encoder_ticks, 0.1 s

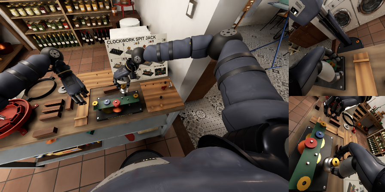R joints 95 30 -108 95 100 -38 -10, 538 -11 940, 0 0 -100, 34 94 0, 31, tips 15 24 124, 23 69 126, 7 70 125, -10 40 66, -22 39 59. L joints 80 38 -82 76 115 -108 -117, 495 219 953, 0 -1 -100, 93 37 -1, 34, tips 15 -22 124, 23 -71 126, 6 -71 125, -10 -40 66, -22 -40 59. Torso joints 697. Base. Camera 119 -21 1398, 55 -16 -82, -28 -96 0
3132,2387,816,3125,3180,1621,1933,31,15,24,124,23,69,126,7,70,125,-10,40,66,-22,39,59,2954,2484,1118,2908,3353,817,722,34,15,-22,124,23,-71,126,6,-71,125,-10,-40,66,-22,-40,59,697,0,0,2048

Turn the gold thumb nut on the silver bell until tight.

3005,2371,988,3025,3273,1446,1598,31,16,24,124,23,69,126,7,70,125,-10,40,66,-22,39,59,2941,2481,1130,2905,3341,815,720,34,15,-22,124,23,-72,126,6,-71,125,-10,-40,66,-21,-40,59,702,0,0,2048
